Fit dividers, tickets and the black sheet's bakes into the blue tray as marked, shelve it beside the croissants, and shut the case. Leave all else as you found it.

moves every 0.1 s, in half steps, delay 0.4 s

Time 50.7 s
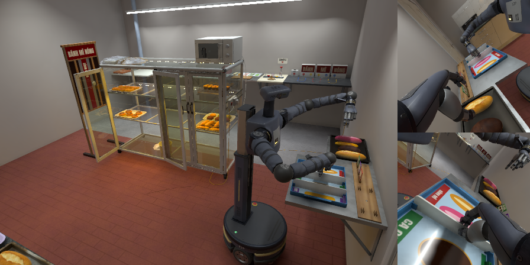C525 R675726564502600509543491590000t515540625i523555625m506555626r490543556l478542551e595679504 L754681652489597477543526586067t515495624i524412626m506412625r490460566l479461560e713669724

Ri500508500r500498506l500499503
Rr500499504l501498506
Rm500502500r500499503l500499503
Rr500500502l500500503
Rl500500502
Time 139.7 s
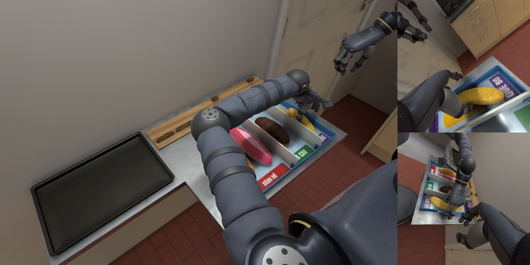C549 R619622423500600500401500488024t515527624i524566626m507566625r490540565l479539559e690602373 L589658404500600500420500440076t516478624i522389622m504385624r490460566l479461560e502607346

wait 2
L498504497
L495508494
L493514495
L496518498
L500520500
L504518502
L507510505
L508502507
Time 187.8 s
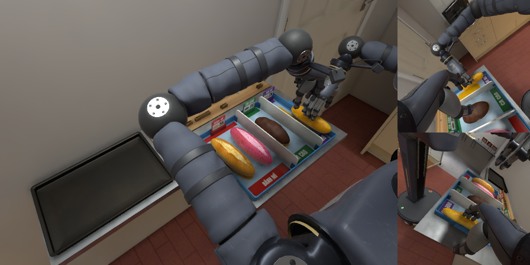C549 R602653406506599491420500440075t511501624i521591626m504592625r488593621l481534563e680608383 L570616380500600500420500440044t515483625i524423625m506423625r490460566l479461560e479583332

R502494503
hold
R500498500
hold
hold
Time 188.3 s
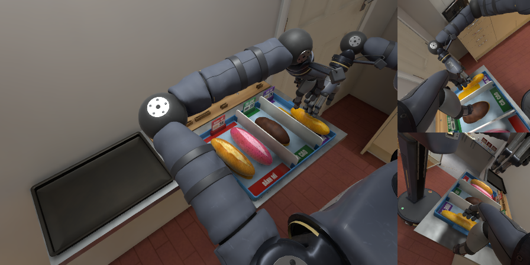C549 R602650406506599491420500440075t511501624i521591626m504591626r488593621l481534563e680608383 L570616380500600500420500440044t515483625i524423625m506423625r490460566l479461560e479583332

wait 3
R503506500
R507512502
R508516504
R509516505501500502500
R509514505
R507512505
R505510503
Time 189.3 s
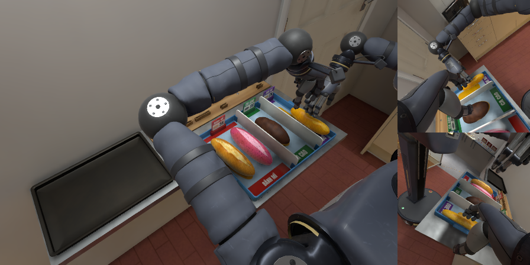C549 R603651407506599491420500440075t511501624i521591626m504591626r488593621l481534563e680608383 L570616380500600500420500440044t515483625i524423625m506423625r490460566l479461560e479583332

R505508503
R507508505
R508508507
R508508507
R508510507
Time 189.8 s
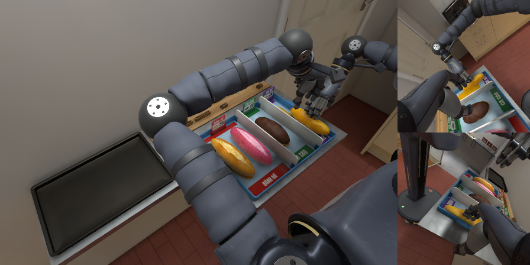C549 R605654408506599492420500440075t511501624i521591626m504591626r488593621l481534563e681608382 L570616380500600500420500440044t515483625i524423625m506423625r490460566l479461560e479583332

R507508505
R505506503
R505506503
hold
hold
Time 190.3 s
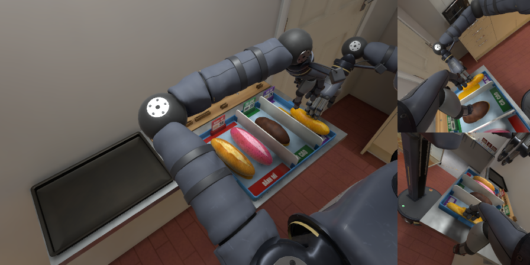C549 R606656409505600492420499440076t511501624i521593625m504591626r488595621l481534563e681609382 L570616379500600500420500440044t515483625i524423625m506423625r490460566l479461560e479583332

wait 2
R500500500
R498496497502502496500
R496490495
R493486495500500497500
R489484493500500497500
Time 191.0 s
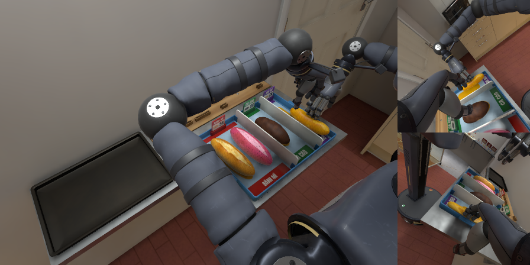C549 R607656410505600491420499440077t511501624i521594625m504592625r488595621l481534563e682609382 L570616379500600500420500440044t515483625i524423625m506423625r490460566l479461560e479583332

R487484490
R487484490
R487484490e498488504
R491488492e497490502
R495492497
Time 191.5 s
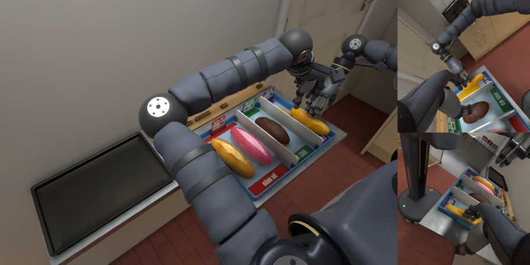C549 R605653408507599492420501440075t511501624i521591626m504591626r488593621l481534563e681608382 L570616380500600500420500440044t515483625i524423625m506423625r490460566l479461560e479583332

hold
hold
hold
hold
hold
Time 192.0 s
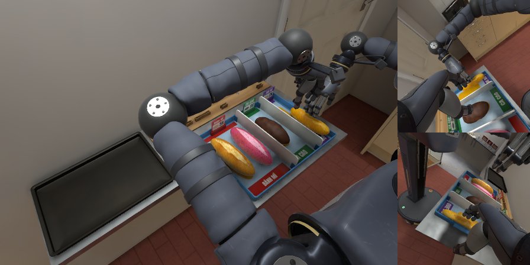C549 R603650406507599492420501440075t511501624i521591626m504591626r488593621l481534563e680607383 L570616380500600500420500440044t515483625i524423625m506423625r490460566l479461560e479583332

R499500498t500499500i500501500m500498500
Rt501497500i499505500m500486497r500493500
Rt502492500i497510500m500465482r500468490l500501499
Rt503489499i495512499m501459463r502450467l499502498
Rt503490499i496509498m502468454r503457450l498504498
Rr503479459l498504498
hold
Rm500499495
Rr500500495
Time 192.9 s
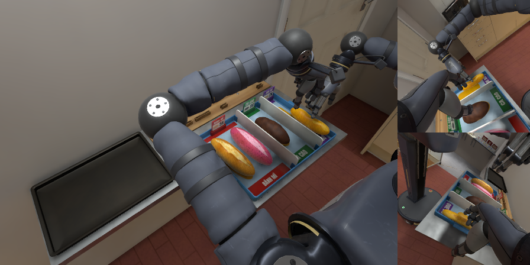C549 R603650406507599492420501440072t512496624i519599626m504566616r487572617l481534562e680607383 L570616380500600500420500440044t515483625i524423625m506423625r490460566l479461560e479583332

hold
hold
hold
hold
hold
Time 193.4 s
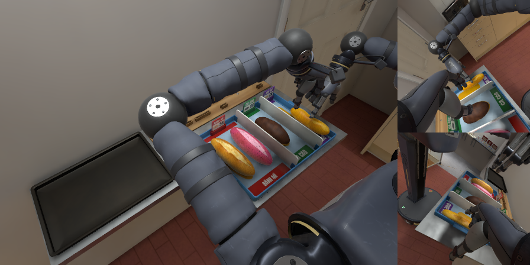C549 R603650406507599492420501440070t515488623i516603625m506543574r491540569l479539560e680607383 L570616380500600500420500440044t515483625i524423625m506423625r490460566l479461560e479583332

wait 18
R503500498
R514500489
R528500478
R540502466498500501500
R547502460
R550502460500498503500
R547504463
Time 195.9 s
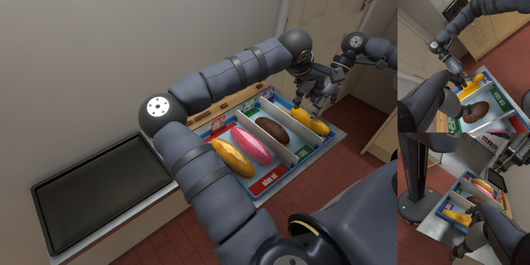C549 R604650405508599492420501440070t515488623i516603625m506543574r491540566l479539560e681607382 L570617380500600500420500440044t515483625i524423625m506423625r490460566l479461560e479583332

R533512474
R518520484
R505526493
R502526499
R500522500
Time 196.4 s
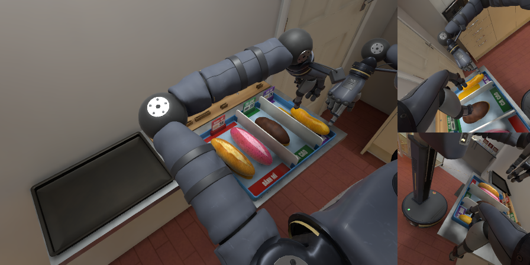C549 R616651396506600492420500440070t515488623i516603625m506543574r491540566l479539560e692605370 L570616380500600500420500440044t515483625i524423625m506423625r490460566l479461560e479583332

R500518500
R500512500
R500508500
hold
hold
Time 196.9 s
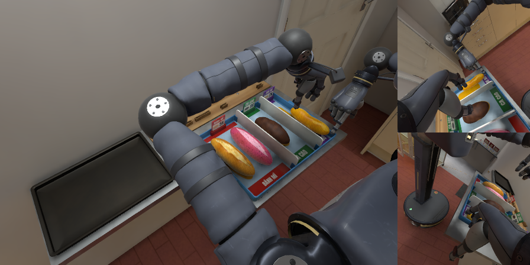C549 R618657394506599492420500440070t515488623i516603625m506543574r491540566l479539560e694605367 L570616380500600500420500440044t515483625i524423625m506423625r490460566l479461560e479583332

hold
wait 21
R497500502
R495500507
R493498508
R493498508
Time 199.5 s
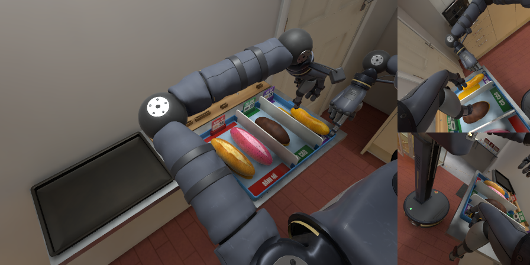C549 R618659394506599492420500440070t515488623i516603625m506543574r491540566l479539560e694605367 L570616380500600500420500440044t515483625i524423625m506423625r490460566l479461560e479583332

R493498511
R493498511
R492498509
R492500506i499503499
R490500503i499504499
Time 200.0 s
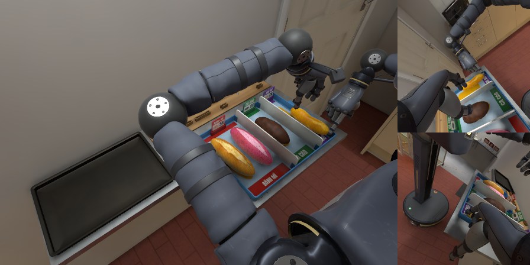C549 R617659395506599492420500440070t515488623i516603625m506543574r491540566l479539560e693606369 L570616380500600500420500440044t515483625i524423625m506423625r490460566l479461560e479583332

R488500501
R487500503
R487500503
R488500501i499503499
R488500501
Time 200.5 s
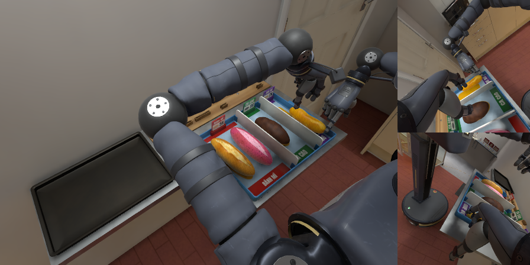C549 R615659397506599492420500440071t515488623i515605624m506543574r491540566l479539560e691606371 L570616380500600500420500440044t515483625i524423625m506423625r490460566l479461560e479583332

R491500502i500503499
R496500501i500501500
R497500500
Ri500499500
hold
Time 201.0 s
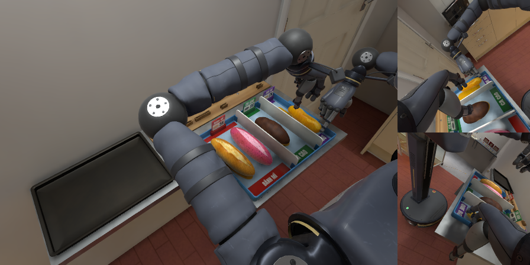C549 R612659398506599492420500440072t515488623i515607623m506543574r491540566l479539560e689607373 L570616380500600500420500440044t515483625i524423625m506423625r490460566l479461560e479583332

Ri500499501
hold
hold
R503502500i499498501
R503504500i499500500
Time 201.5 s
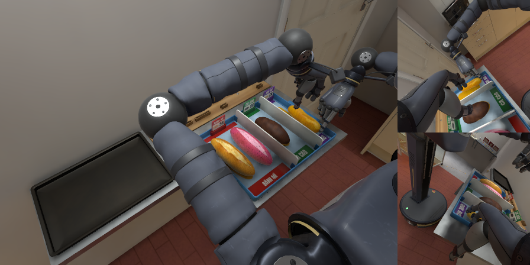C549 R611659398506599492420500440072t515488623i515607623m506543574r491540566l479539560e689607374 L570616380500600500420500440044t515483625i524423625m506423625r490460566l479461560e479583332

R504504499499502498500
R506506498i500501500
R508506497
R508504491
R507504489
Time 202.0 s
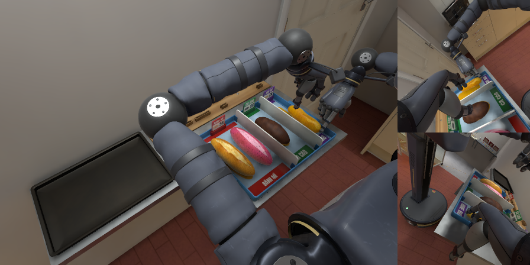C549 R612660398506599492420500440071t515488623i515605624m506543574r491540566l479539560e689607374 L570616380500600500420500440044t515483625i524423625m506423625r490460566l479461560e479583332

R507504489
R505502493
R503500495
hold
R500500500
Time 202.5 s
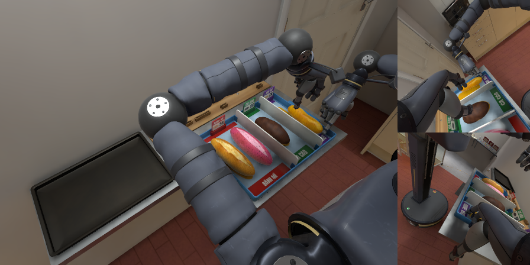C549 R614661396507599491420500440071t515488623i515604624m506543574r491540566l479539560e690607372 L570616380500600500420500440044t515483625i524423625m506423625r490460566l479461560e479583332

hold
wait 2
L508506519506500501500t500509500i500492501m500491500
L515514542510500500500t500514500i500486501m500486500
L521522562513500500500i500487500
L524526573516500500500
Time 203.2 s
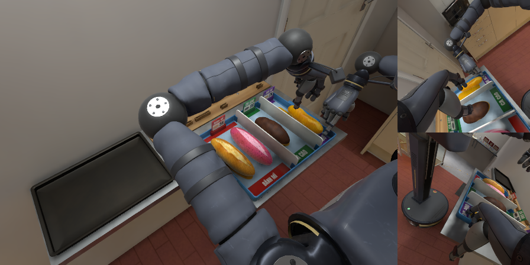C549 R614661395507599491420500440071t515488623i515604624m506543574r491540566l479539560e691607371 L570616380500600500420500440044t515483625i524423625m506423625r490460566l479461560e479583332

L527526576517502502500
L527526576517502502500m500499500
L527526576518500501500e541512523
L525528574518500501500e540504519
L523534571514500499500e542512521
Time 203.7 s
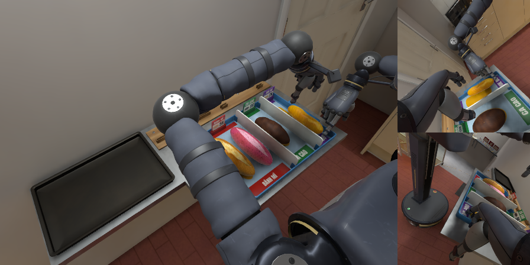C549 R614661395507599491420500440071t515488623i515604624m506543574r491540566l479539560e691607371 L574621392500600509420505440071t515496625i524410626m506410625r490460566l479461560e485586336

L520542568510500500500
L521552565
L520556561
L515558552
L512556541
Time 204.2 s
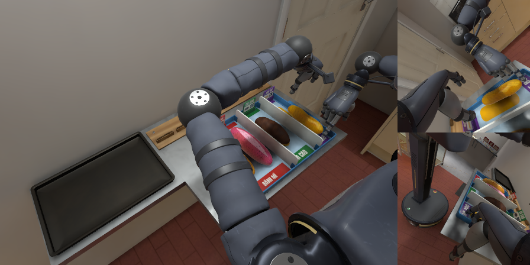C549 R614661395507599491420500440071t515488623i515604624m506543574r491540566l479539560e691607371 L581630415499597523419513442073t515497625i524409625m506409625r490460566l479461560e497590343

L508552527
L506546513
L502534506
L500520503
L500508500
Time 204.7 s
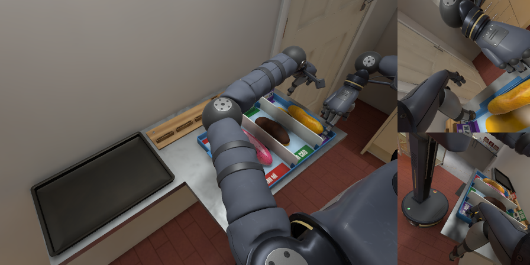C549 R614661395507599491420500440071t515488623i515604624m506543574r491540566l479539560e691607371 L586645429498597524419513442073t515497625i524409625m506409625r490460566l479461560e509601348

hold
hold
hold
hold
R499498498501500502500 L502510499
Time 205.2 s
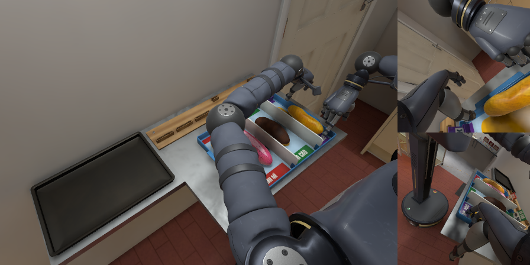C549 R614661395507599491420500440071t515488623i515604624m506543574r491540566l479539560e691607371 L586651430498597525419513442073t515497625i524409625m506409625r490460566l479461560e512606349

R497498500 L503520498500502500500
L503526498e503508500
R498500501 L503524498
R498500501 L503522498
R498500501 L502518496
L500512497
R498500501 L500508497
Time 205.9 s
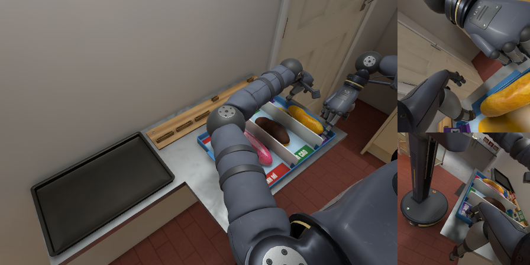C549 R614661395506599492420500440071t515488623i515604624m506543574r491540566l479539560e691606371 L587655430499597525419513443073t515497625i524409625m506409625r490460566l479461560e512607349

R497500502
R497500502 L502500496
R498498504 L503500495
R498498504 L503500495
R495500504 L502498496
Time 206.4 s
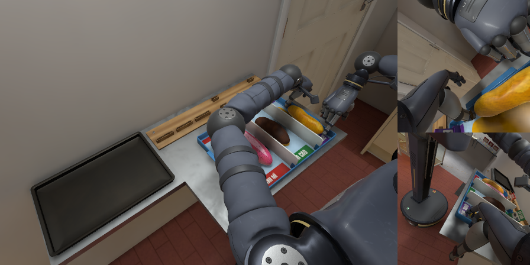C549 R614661396506599492420500440071t515488623i515604624m506543574r491540566l479539560e691606371 L587659429499597525419513443073t515497625i524409625m506409625r490460566l479461560e512609349

L502498496
R497500502
hold
Ri500502499
hold
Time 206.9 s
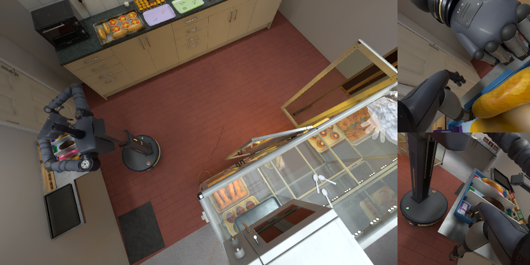C573 R163841374509599505546500411071t515488623i515604624m506543574r491540566l479539560e200786446 L128839355475597503543513411073t515497625i524409625m506409625r490460566l479461560e195789267

Ri500503499
hold
Ri499505498
hold
hold
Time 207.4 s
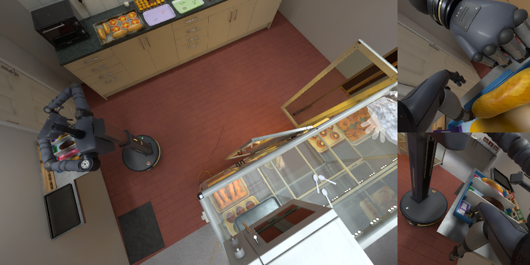C573 R162841374509599505546500411070t515488623i515603625m506543574r491540566l479539560e199787446 L128839355475597503543513411073t515497625i524409625m506409625r490460566l479461560e195789266

R500498500i500502499 L501498501
R500496500
R500494500 L503494500
R501492499 L503492500
R500490497 L501490499
R499490499 L501490499
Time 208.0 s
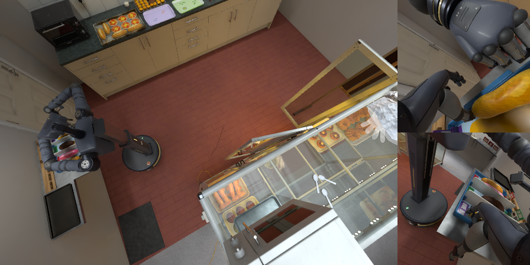C573 R162841374509599505546500411072t515488623i515605624m506543574r491540566l479539560e199787446 L128839355475597503543513411073t515497625i524409625m506409625r490460566l479461560e195789267

R500492500 L503492497
R501494499i500503499 L501494496
Ri500502499 L501496496
R501498499i500501500
L500498500
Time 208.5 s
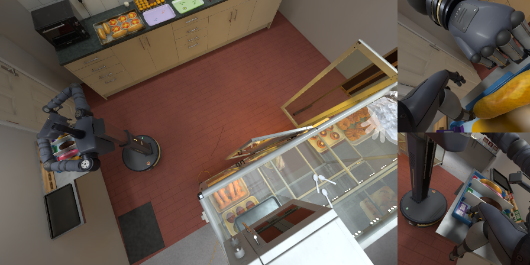C573 R162839374509599504546500411071t515488623i515605624m506543574r491540566l479539560e199786446 L129837355475597503543513411073t515497625i524409625m506409625r490460566l479461560e195788266

hold
hold
hold
R506498503498498509500 L496500496506500497500
R510498504494498516500 L490500493511500491500
R513504507490500520500 L487502491515500487500
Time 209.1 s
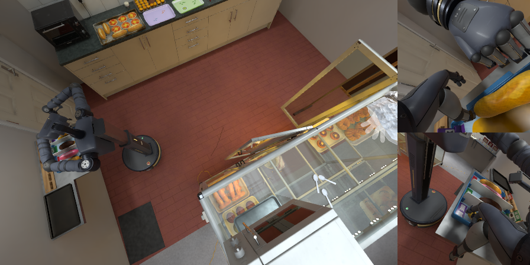C573 R162838374509599505546500411072t515488623i515606624m506543574r491540566l479539560e199786446 L129836355475597503543513411073t515497625i524409625m506409625r490460566l479461560e195788265

R514510508488500522500 L488506495516502485500
R512512508487500523500 L490510496516500485500
R507514504487500523500e546492518 L494512497515500487500
R503514500492500514500e526498510 L499512499
R499510499e506502503 L501510501503500497500
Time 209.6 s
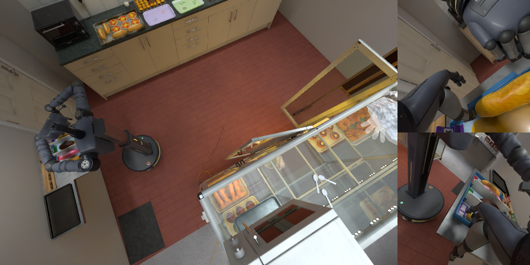C573 R164839375497600499547500412072t515488623i515606624m506543574r491540566l479539560e205785449 L127836354482598511544518412073t515497625i524409625m506409625r490460566l479461560e195791265

R494506497e494502497 L504504504
R491502495500500500500e491504498 L507502504
R491498495 L509500502
R493498496 L509498502e498490496
R493500496 L509498502
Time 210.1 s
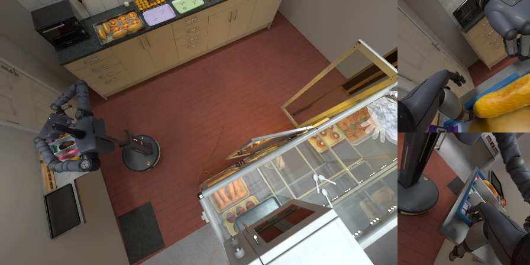C573 R165842375484598492547500412072t515488623i515606624m506543574r491540566l479539560e214783452 L127839354490598519546522414073t515497625i524409625m506409625r490460566l479461560e195797266

R496502496 L507500504
R497500497 L506502503
hold
Lt501500499
hold
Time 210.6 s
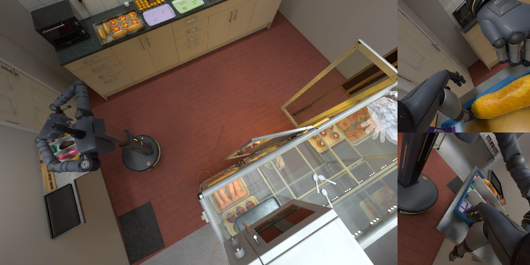C573 R162842374484598492547500412072t515488623i515606624m506543574r491540566l479539560e211783451 L129839355490598519546522414073t514497625i524409625m506409625r490460566l479461560e195796265

hold
Lt501501500
hold
R500498500 L500498500
R500496500 L500494500
R500492500i499499500 L501492501
R500490500 L501490501t501500501
R499490501 L501490499
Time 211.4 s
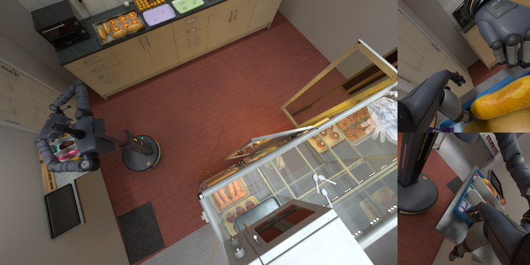C573 R162842374484598492547500412072t515488623i515606624m506543574r491540566l479539560e211784451 L129839355490598519546522414073t515497624i524409625m506409625r490460566l479461560e195796264

R499490501 L501488499
R500490500 L501490499t502500500
R500492500 L501492499
R500494500i500501499 Lt501500500
Ri501500500
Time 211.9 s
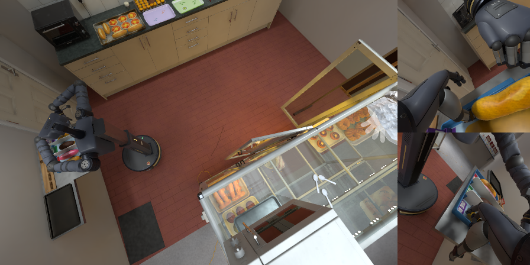C573 R162840374484598492547500412071t515488623i515605624m506543574r491540566l479539560e211783451 L129837355490598519545522414073t515498625i524409625m506409625r490460566l479461560e195795264

Ri500499500
Ri500497501 Lt500499500
Ri500496501 Lt500499499
Ri500495502
Ri500495501
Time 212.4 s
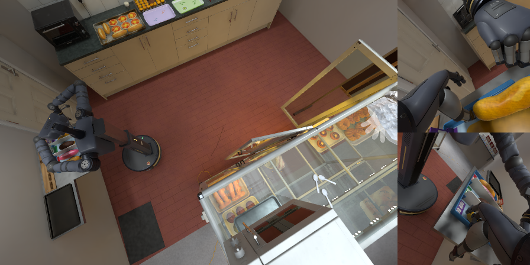C573 R162838374484598492547500412071t515488623i515604624m506543574r491540566l479539560e211783451 L129836355490598519546522414073t516498625i524409625m506409625r490460566l479461560e195794264

Ri500495501
hold
hold
Ri499499501
Ri499498501 Lt500501501
hold
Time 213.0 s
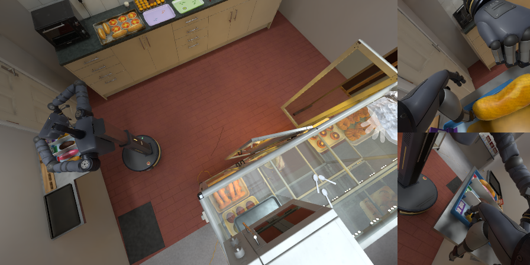C573 R162838374484598492547500412067t515488623i516597626m506543574r491540566l479539560e211783451 L129836355490598519546522414072t515497624i524409625m506409625r490460566l479461560e195794264

hold
Ri500501500
Ri500502499
hold
Ri500503499 Lt500499500
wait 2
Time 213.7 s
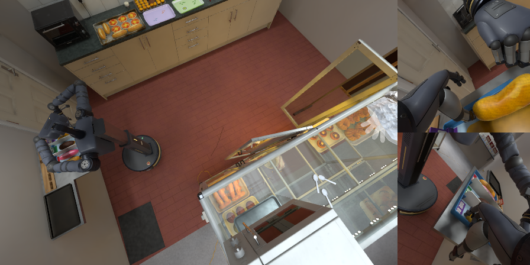C573 R162838374484598492547500412067t515488623i515596627m506543574r491540566l479539560e211783451 L129836355490598519546522414073t515498625i524409625m506409625r490460566l479461560e195794264

hold
hold
Lt501500499
Ri500499500
hold
Ri501499500
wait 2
Ri499501500 Lt501500501
Ri499506499
